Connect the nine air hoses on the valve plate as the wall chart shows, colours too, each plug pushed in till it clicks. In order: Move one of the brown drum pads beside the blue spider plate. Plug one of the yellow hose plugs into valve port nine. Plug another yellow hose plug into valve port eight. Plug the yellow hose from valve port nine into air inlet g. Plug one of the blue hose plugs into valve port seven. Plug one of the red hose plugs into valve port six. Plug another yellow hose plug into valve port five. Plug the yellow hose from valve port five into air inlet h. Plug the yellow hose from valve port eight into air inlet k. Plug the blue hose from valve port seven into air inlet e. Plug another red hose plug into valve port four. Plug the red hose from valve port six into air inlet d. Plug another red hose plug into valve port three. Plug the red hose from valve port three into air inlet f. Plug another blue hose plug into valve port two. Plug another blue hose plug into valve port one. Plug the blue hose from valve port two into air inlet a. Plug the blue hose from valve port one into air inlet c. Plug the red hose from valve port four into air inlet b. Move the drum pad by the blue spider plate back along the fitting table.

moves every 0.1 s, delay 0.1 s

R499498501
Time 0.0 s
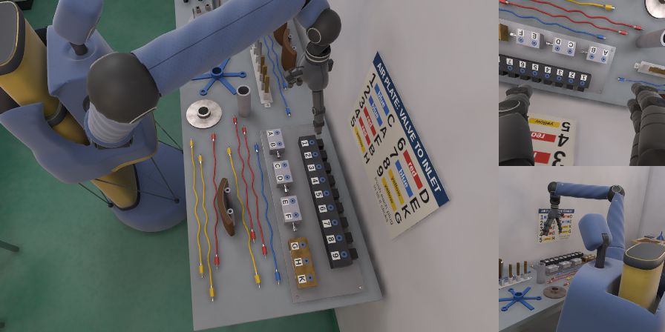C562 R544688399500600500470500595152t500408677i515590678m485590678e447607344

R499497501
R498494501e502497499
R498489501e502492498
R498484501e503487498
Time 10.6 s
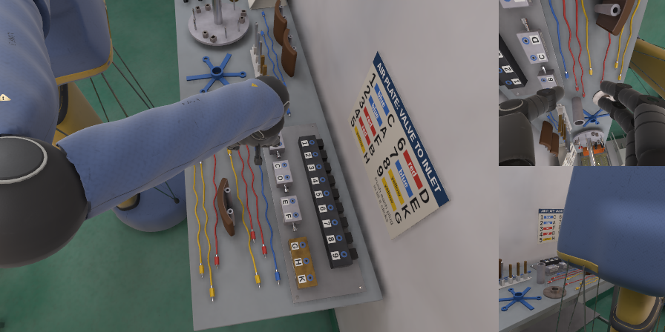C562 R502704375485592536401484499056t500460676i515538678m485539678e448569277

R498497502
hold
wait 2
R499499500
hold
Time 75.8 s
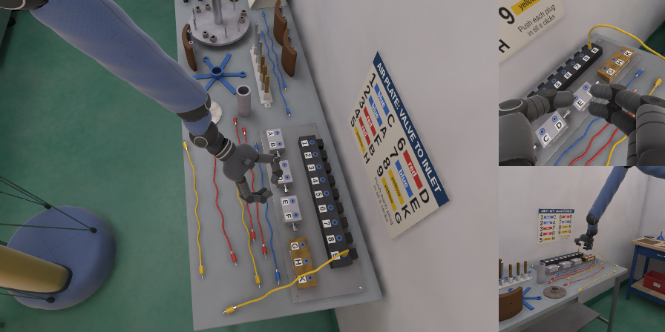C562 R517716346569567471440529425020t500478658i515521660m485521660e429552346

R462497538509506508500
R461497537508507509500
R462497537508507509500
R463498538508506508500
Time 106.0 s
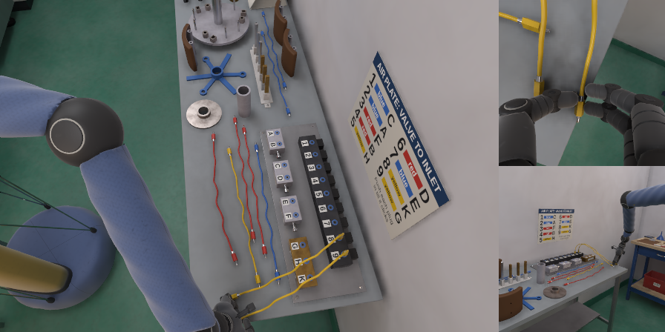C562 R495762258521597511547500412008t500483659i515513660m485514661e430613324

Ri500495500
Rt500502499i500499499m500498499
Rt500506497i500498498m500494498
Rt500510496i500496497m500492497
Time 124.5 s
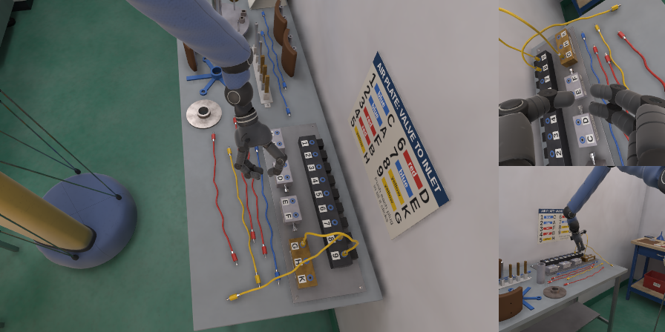C562 R514716356526581447412543522020t500478659i515521660m485521660e447553364

R503494522514521500500
R505494521514521500500
R505494522514521499500
R505495523513521499500
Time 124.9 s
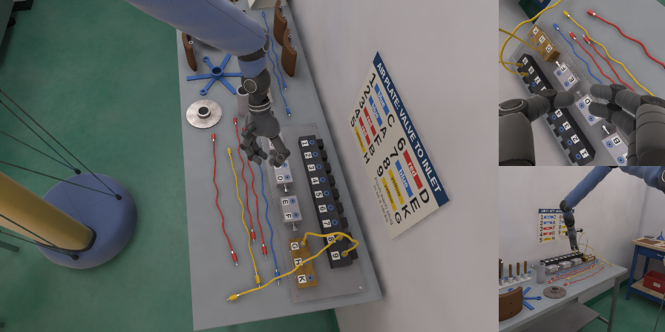C562 R516714366512591460425535556020t500478659i515521660m485521660e446553359

R505496523513522499500
R505497524512522498500
R505497525511522498500
R505498525510522498500
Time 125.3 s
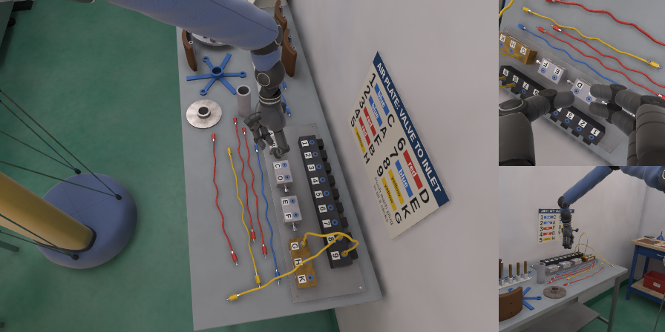C562 R519714377504597474450524583020t500478659i515521660m485521660e445556355

R506499525509523498500
R506500526509523498500
R506501527508523498500
R506501527507524498500e506524501
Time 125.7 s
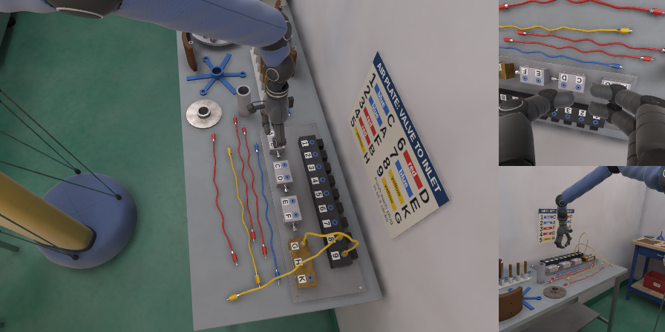C562 R522714389500599487483513598020t500478659i515521660m485521660e445560353

R506502528506524498500e506523503
R507503528506523498500
R507505529506523498500
R508507531505524498500
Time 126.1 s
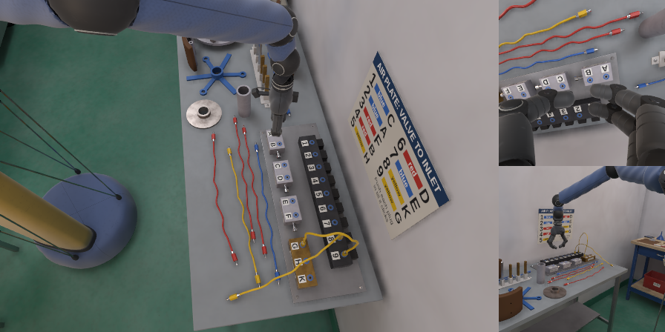C562 R525716402499600497520503598020t500478659i515521660m485521660e447568353

R510508533504524499500
R512510534504524499500
R514513535503524499500
R515515537503525499500
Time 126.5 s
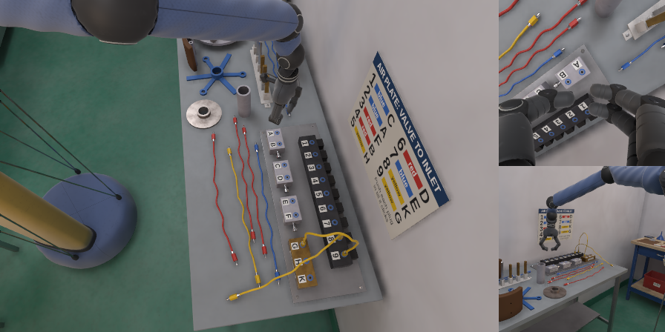C562 R531721416501600503555497584020t500478659i515521660m485521660e450576358

R516518537502525499500
R517520536501524499500
R515523533499524499500
R513525527498524500500
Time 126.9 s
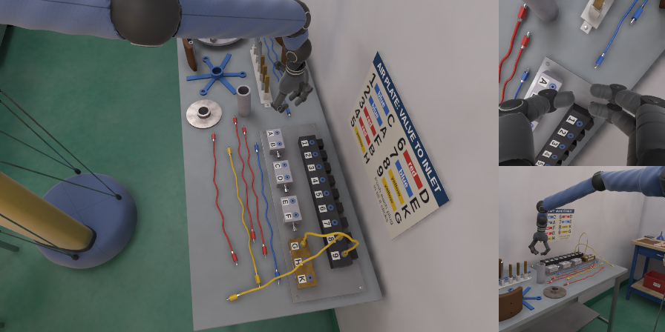C562 R539730433502600505582496557020t500478659i515521660m485521660e455589372

R508529518498524500500
R504533509497523500500
R501533502497517500500
R499529500497510500500
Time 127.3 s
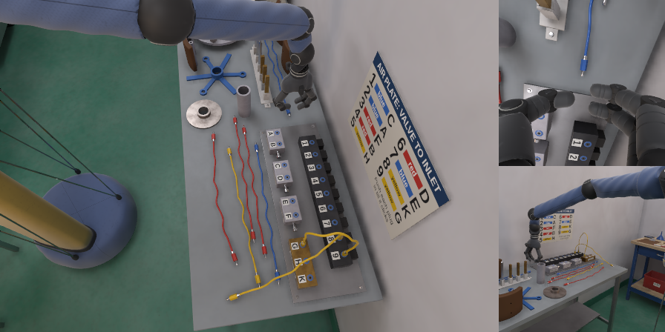C562 R543744440500600500597500525020t500478659i515521660m485521660e458603388

R498516498
R497504499500501499500
hold
hold
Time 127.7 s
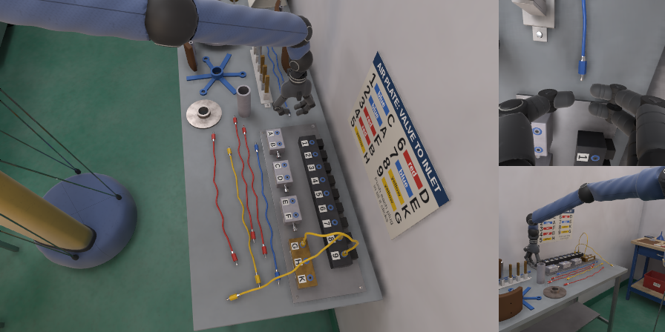C562 R543751440500600498598500519020t500478659i515521660m485521660e458609393

R497503511
R494510523
R492513528
R493511525500499500500e497521531
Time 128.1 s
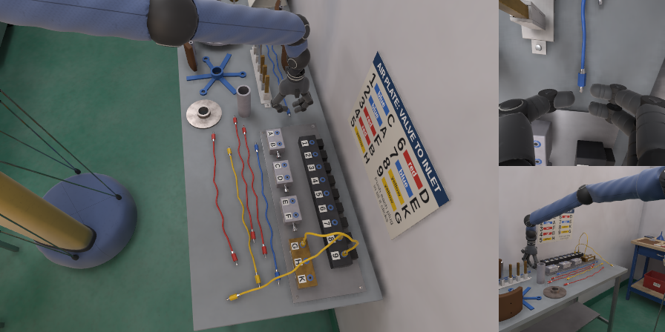C562 R542754447500600499598500519020t500478659i515521660m485521660e457612397

R494509518e497519528
R496508509e497516523
R497509502
R498508499
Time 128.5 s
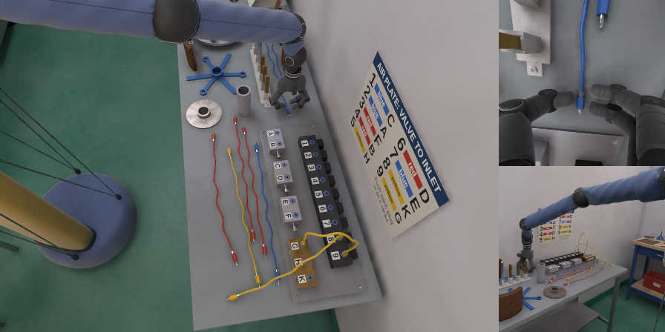C562 R540759453500600498598500520020t500478659i515521660m485521660e457617405

R497507499
R497505500
hold
hold
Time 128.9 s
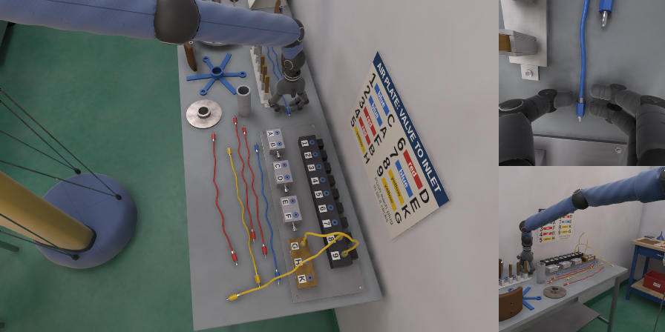C562 R540763454500600498598500520020t500478659i515521660m485521660e456619407

hold
hold
R498498498
R499497497t500505500i500496500m500496500
R499499498i500495500m500495500
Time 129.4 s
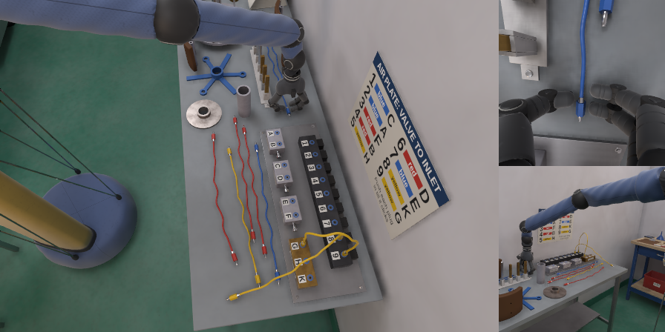C562 R540763454500600498598500520020t500478659i515521660m485521660e456619406

R498501499t500505500i500495500m500495500
Rt500504500i500495500m500495500
R498500499i500496500m500495500
Rt500498500i500495500m500500499
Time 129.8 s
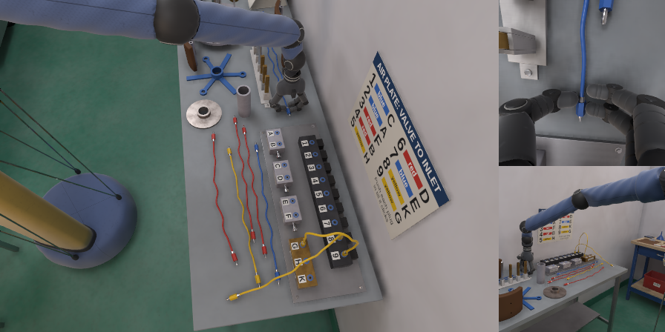C562 R540763453500600499598500520010t500484659i515515660m485516660e456619406

Ri500495500m500501500
Ri500495500
Ri500496500
Ri500496500
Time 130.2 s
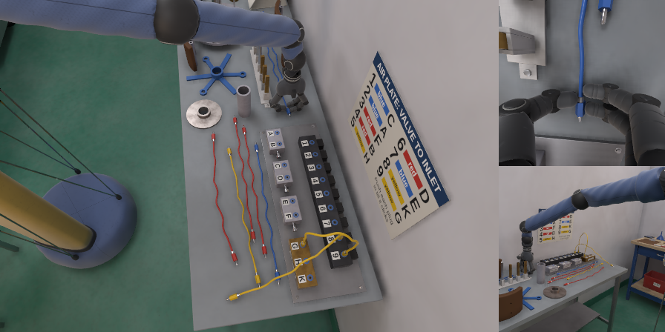C562 R540763453500600499598500520008t500482658i515510659m485515660e456620407

Ri500496500
Ri500496500
Ri500496500
R497497499t500503500i500499500m500499500
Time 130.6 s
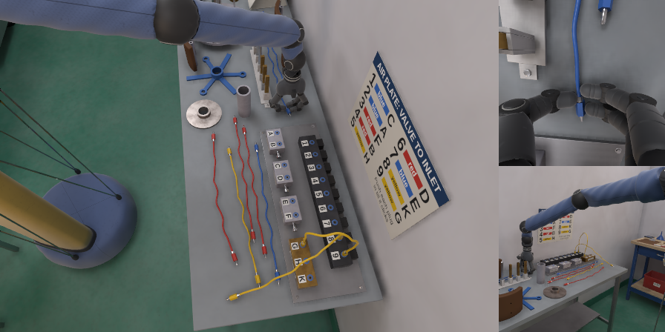C562 R540763453500600499598500520007t500482658i515506660m485516660e456619407

R497493499t500505498i500499499m500497499
R498489498
R498485498i500498499
R498481499t500503499m500497499
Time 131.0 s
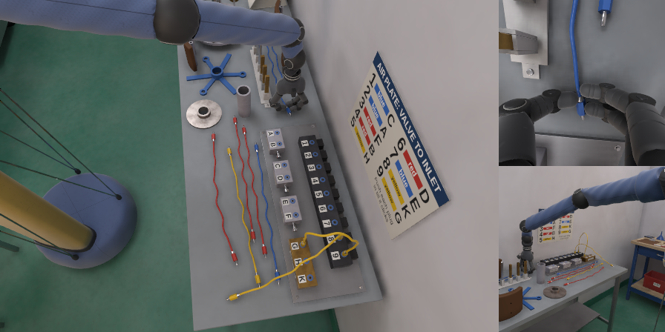C562 R540761453500600499598500520005t500483658i515506660m485515660e457618405

R498479499
R498486498
R498495499
hold
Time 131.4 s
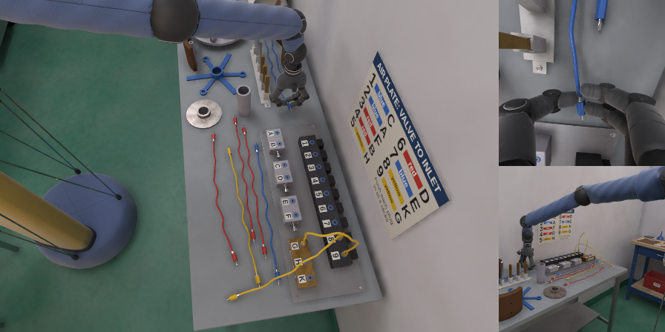C562 R540754453501600499598500520005t500484659i515506660m485515660e457614402

hold
Rt500504499
hold
Ri500497498m500497499
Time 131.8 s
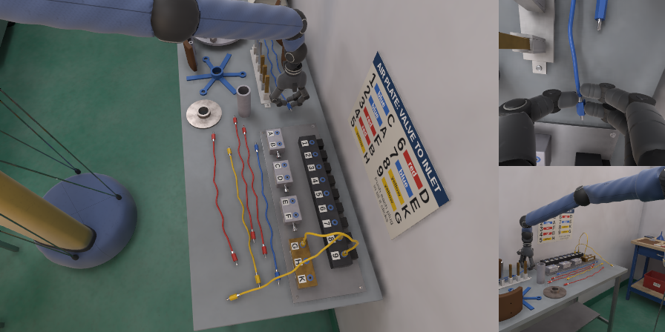C562 R540755453500600498598500520004t500484659i515506660m485515660e457614402

R498498498
hold
R498498499
hold
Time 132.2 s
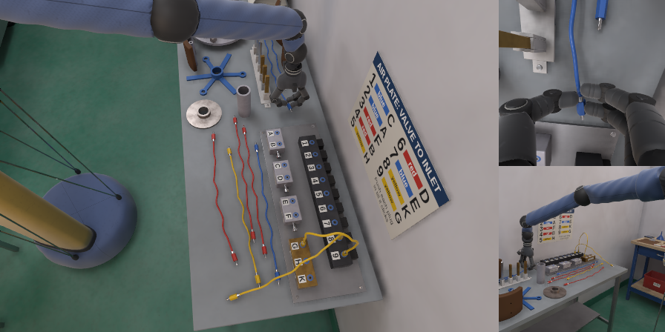C562 R540755453500600499598500520004t500484659i515507660m485515660e457614402

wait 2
R498482496500502498500
R498466492501505497500
R499458489502505496500
R499457489502505496500
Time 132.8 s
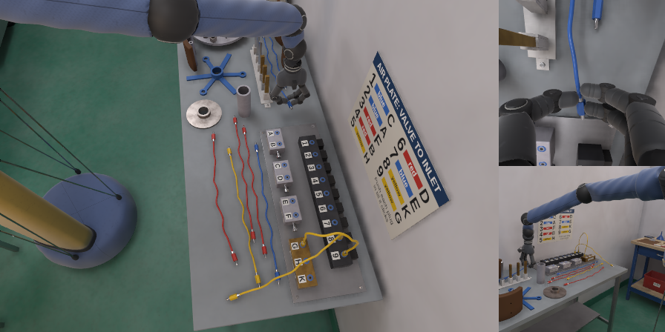C562 R540748452503600499599497516004t500484659i515507660m485515660e458608395

R500455489502505495500
R500454487501504494500
R499453485501503493500
R499452483502502492500
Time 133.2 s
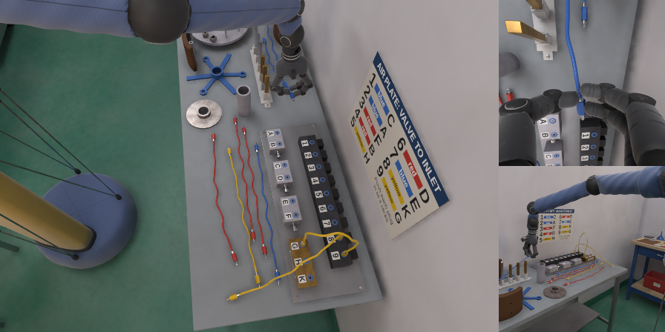C562 R541729447512599501599488509004t500484659i515507660m485515660e457595379

R499451482502501492500e491478464
R499450481501500491500
R500451480501500491500
R500452479501500492500
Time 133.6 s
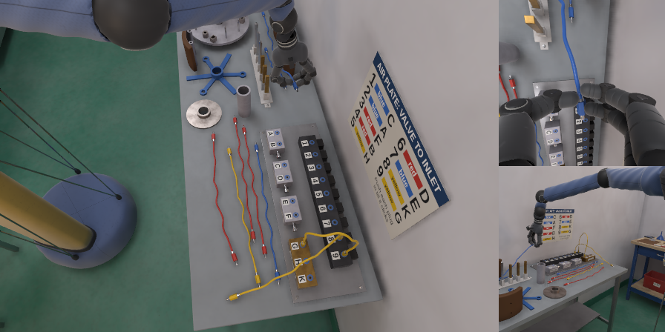C562 R541708439525597502596475507004t500484659i515507660m485515660e452582361

R500452478502500493500
R500453476501500493500
R500454475501499494500
R500455473501499495500e485485474
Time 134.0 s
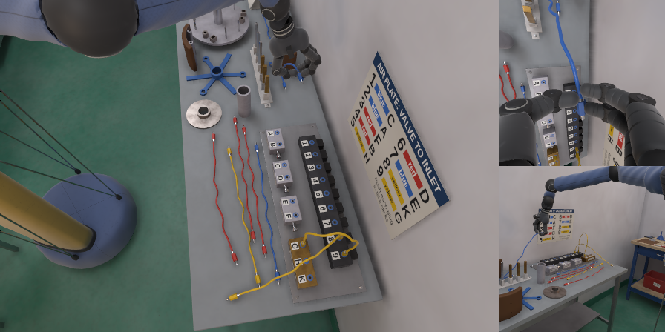C562 R542687430537593504593463507004t500484659i515507660m485515660e445571346

R501455471501499496500e484487474
R501456471501498497500
R501457469501497498500
R500458468500496499500
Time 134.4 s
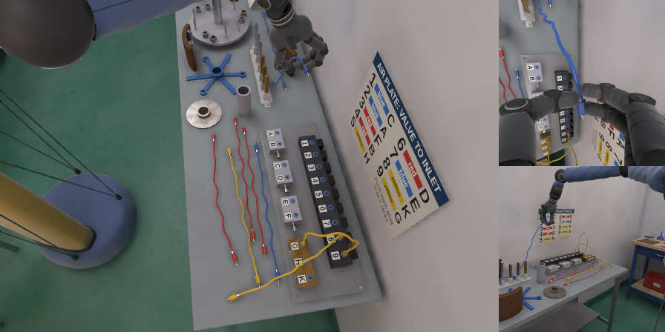C562 R543667417543590506590457508004t500484659i515507660m485515660e436563332

R498459466500493501500
R497461467500488502500
R496467469500485502500
R495473472500483503500t500502499i500498500m500497499
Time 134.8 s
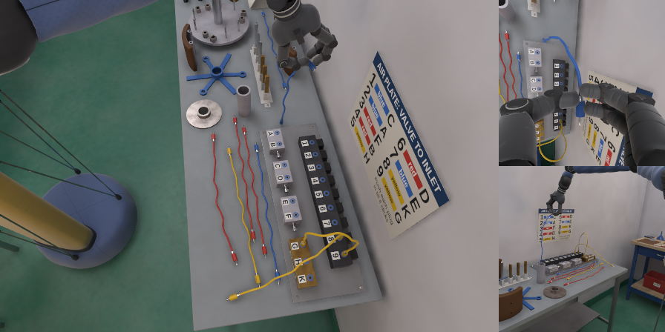C562 R542648401541590512588457521000t500487658i515504659m485513659e423553319

R495480478500482504500t500502499i500498500
R495485482500482504500t500503498i500497499m500497499
R494489485500483504500i500500499m500497499
R494490486500483504500t500503499i500500499
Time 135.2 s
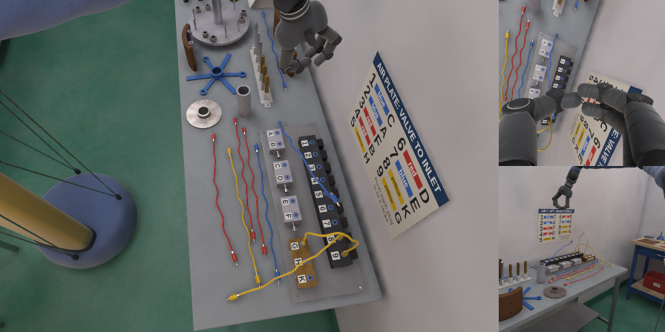C562 R540641393533592521582461542000t500488657i515503659m485510659e419549315

R493492486500482504500t500503499i500499499m500498499
R493493487500484504500t500503499m500498499
R496495493i500499500m500499500
R498498499t500498501i500502501m500502501
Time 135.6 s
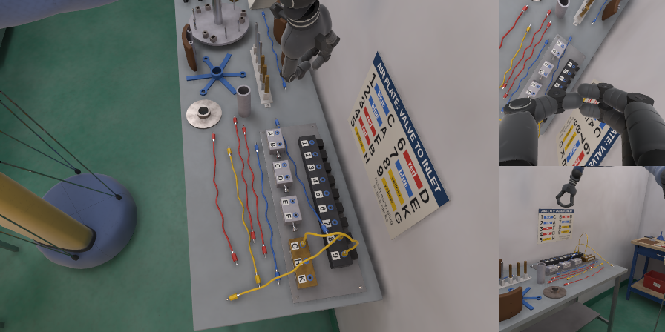C562 R537638386522594528570465562000t500491656i515503658m485508658e417545316

Rm500502502
R498506504499494499500i500503501m500503502
R497519510498484497500t500495501i500508501m500506501
R496528515497478496500t500491501i500513501m500510501
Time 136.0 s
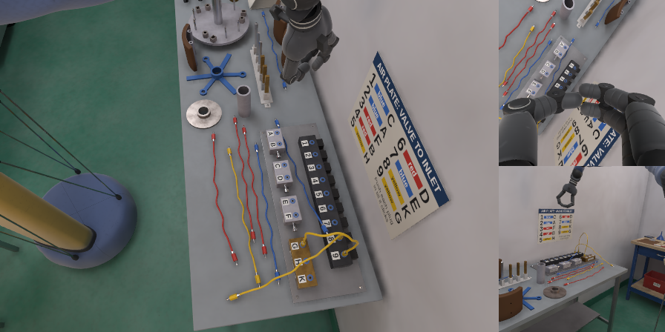C562 R537639386520594528567466566000t500489657i515505659m485509659e418544316

R496530516497476496500t500490501i500513500m500510500
R496530516497476496500
R496530516497476496500i500505500m500503500
R495530517497475496500
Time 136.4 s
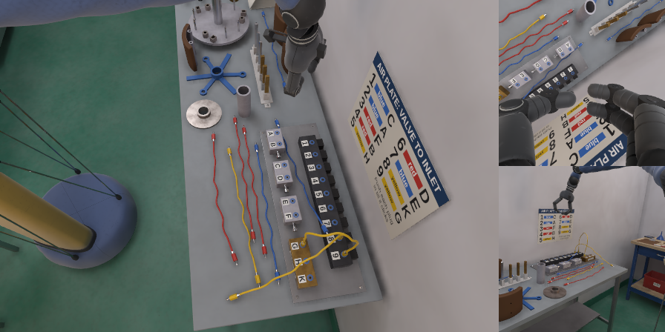C562 R536653393515594530538466586017t500479658i515518660m485519660e422546321

R495530517496475496500
R496530518496476496500
R496530519497476496500
R495530519497476496500
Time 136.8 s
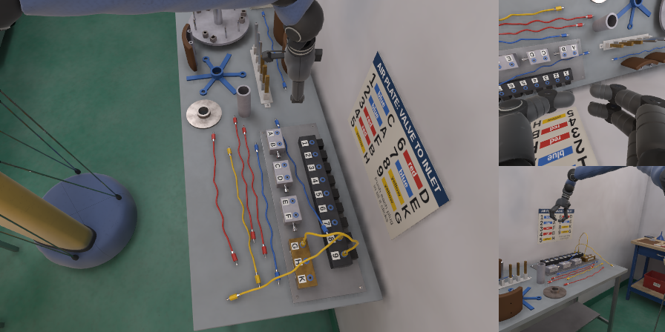C562 R535667400509595529501471596020t500478658i515520660m485520660e429547330

R495530519497476496500
R495529520497476496500
R496529520496476496500
R496529521496476496500
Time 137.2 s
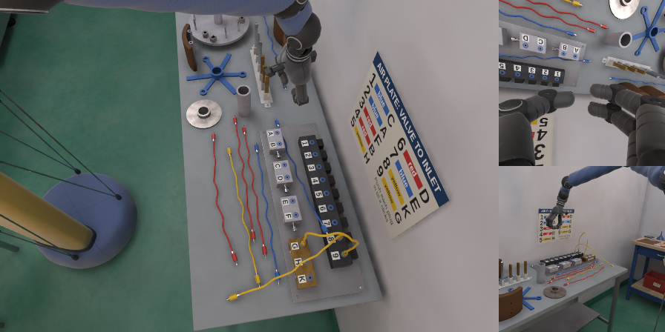C562 R533681409503596527464476590020t500478658i515520660m485520660e436549340

R496529520497476496500
R495529520497476496500
R495528519496476496500
R495528519496476496500
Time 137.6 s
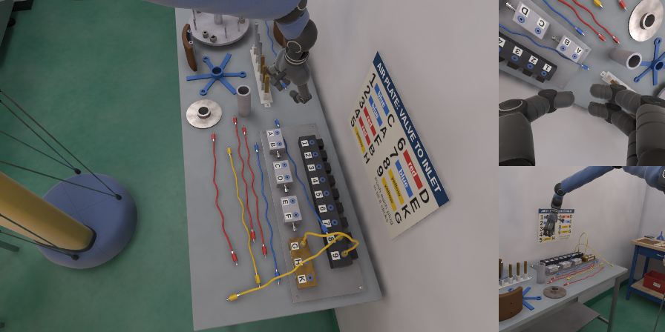C562 R532695418499598522432483571020t500478658i515521660m485520660e444554353

R495529518496475496500
R495528517497476496500
R495528517497476497500
R496527516496476497500
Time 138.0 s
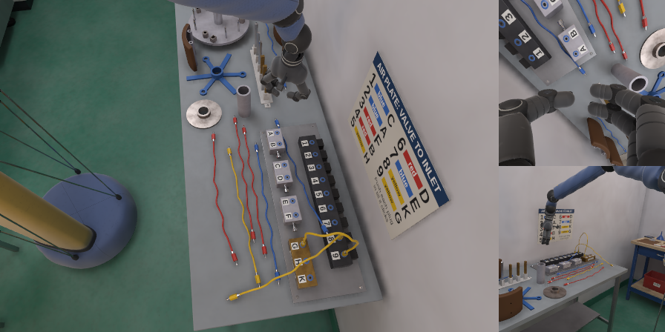C562 R531708426497599515409491541020t500478658i515521660m485520660e449561365

R495527515496476496500
R495528514496475496500
R495531514496476497500
R495534513496479497500
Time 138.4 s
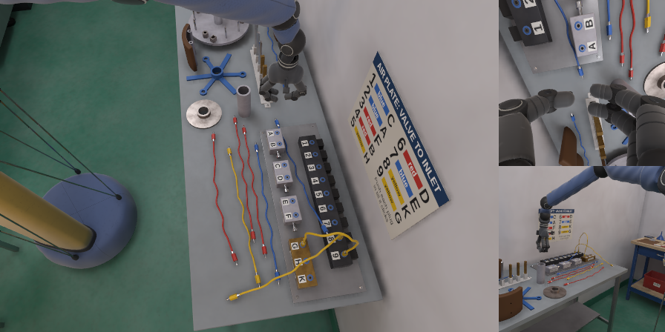C562 R529721433497600508400497504020t500478658i515521660m485520660e454571374

R496536511497482497500
R496536508498487498500
R496535506498492498500
R497532504499496499500
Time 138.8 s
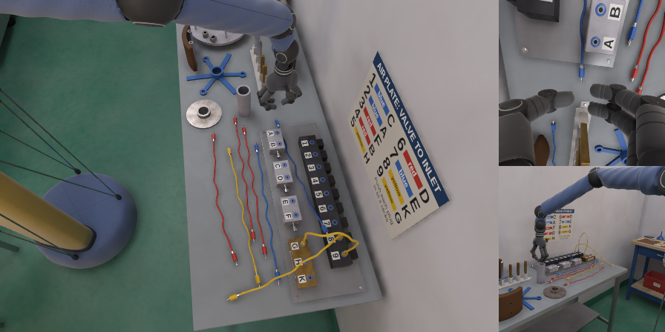C562 R528740439498600503403499476020t500478658i515521660m485520660e457591380

R498528503
R498519501500500499500
R498508499
hold
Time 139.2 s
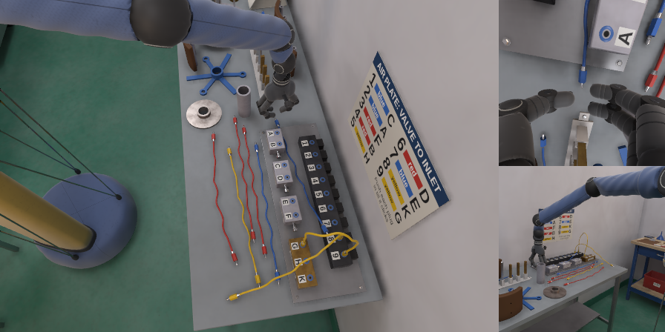C562 R528751440498600502404499474020t500478658i515521660m485520660e457600382

hold
hold
R500508494500504499500
R502517488500508499500
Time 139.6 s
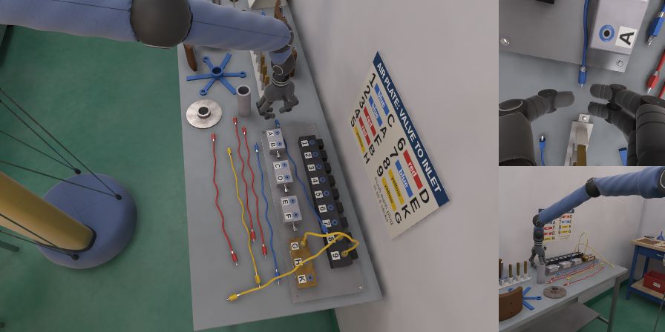C562 R528751440499600502404499474020t500478658i515521660m485520660e457600382

R501519490500507499500
R500513495
R498510498
R499508499
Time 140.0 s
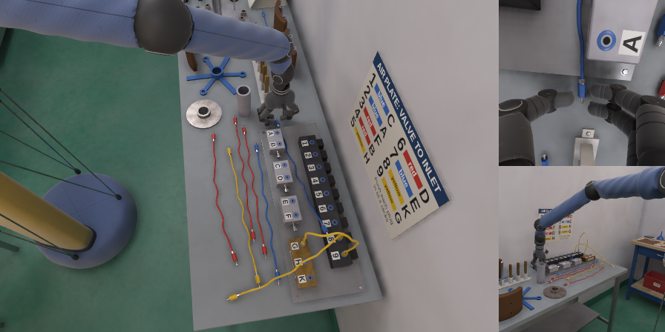C562 R529760436500600502402500482020t500478658i515521660m485520660e457605383

R499506499
R498504499
hold
Ri500500501
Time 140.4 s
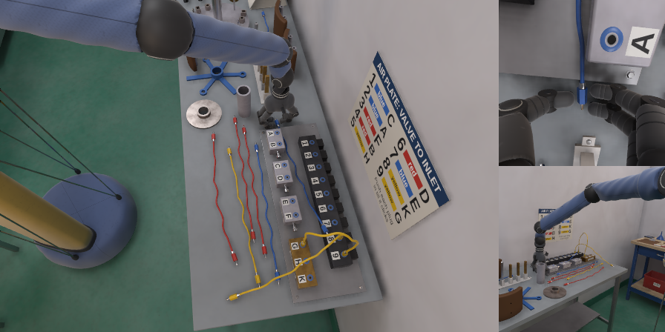C562 R529763436500600502402500482020t500478658i515520659m485520660e457608383

hold
Rt500500501
Rt500505501i500497501m500496501
R499499500i500496500
Ri500495500m500495500
R498499500t500504500i500495500m500495500
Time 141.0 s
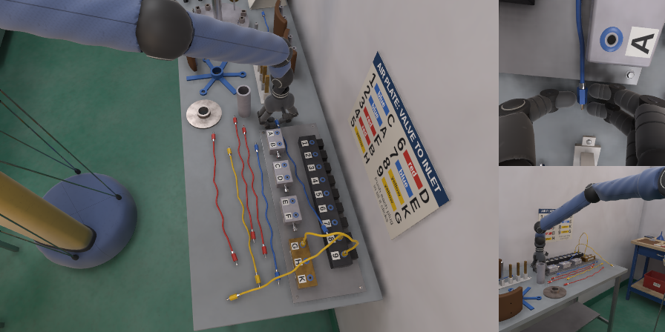C562 R529763437500600502402500482013t500482659i515517660m485517660e456609383

Ri500495500m500495500
Rt500498500i500501500m500495500
Rt500500499i500499499m500499499
Rt500503497i500497498m500498498
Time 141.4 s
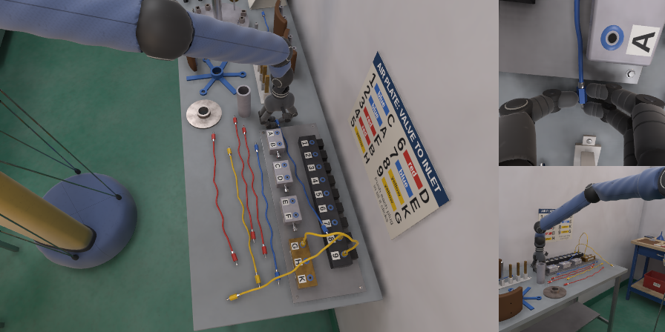C562 R529763437500600502402501482008t500483659i515515660m485513661e457608383

Rt500507497i500495498m500497498
Rt500507497i500494498m500496498
Rt500505498i500496499m500497499
R499497502t500502500i500498500m500499500
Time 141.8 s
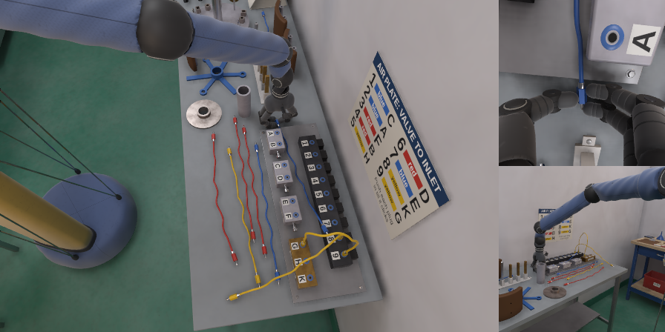C562 R529763437500600502402500482007t500484658i515515659m485512659e456609383

R499495505
R500495510t500502499
R500495515t500503498i500496499m500498499
R500497516
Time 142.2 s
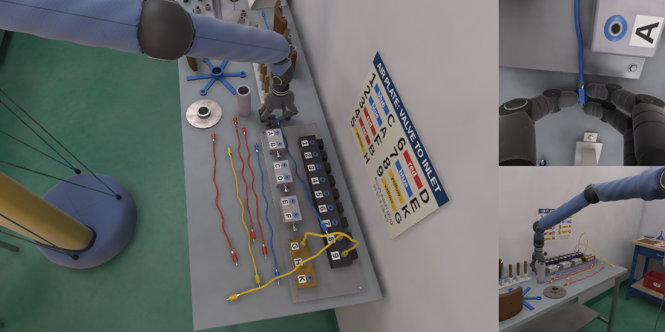C562 R529762439500600502402500482008t500484659i515515660m485513660e456610384

R500499514
R499500510
R499499506t500502499i500498499
Rt500501500i500499500m500499500
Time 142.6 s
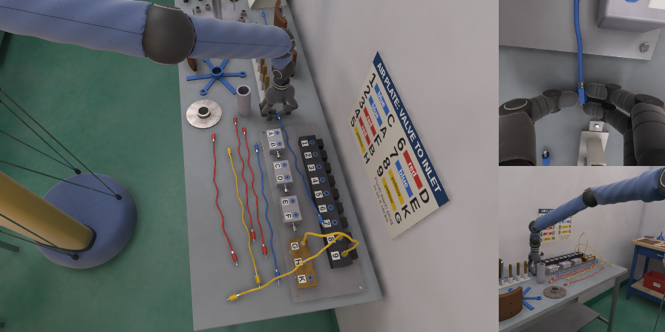C562 R530762446500600502402500482007t500484658i515514660m485513660e456615387

R499498499t500499500i500501500m500501500
Rt500498500i500502500m500502500
Rt500496500i500504500m500504500
Rt500495500i500505500m500505500
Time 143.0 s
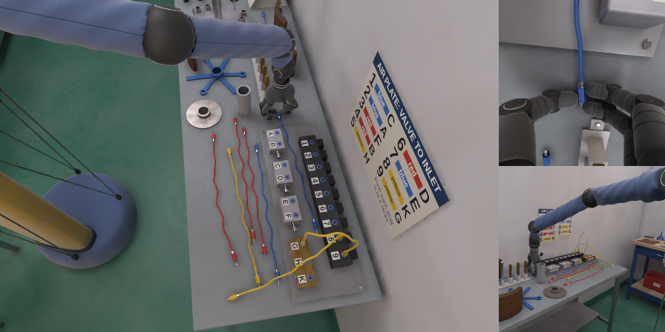C562 R530763446500600502402500482010t500483659i515515661m485514660e456616387

Rm500506500
hold
hold
hold
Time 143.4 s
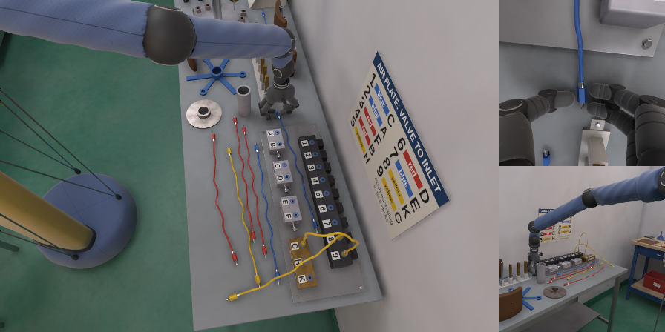C562 R530763446500600502402500482020t500478659i515520661m485520660e456616387

hold
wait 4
R498493498
R498488498
R499481497
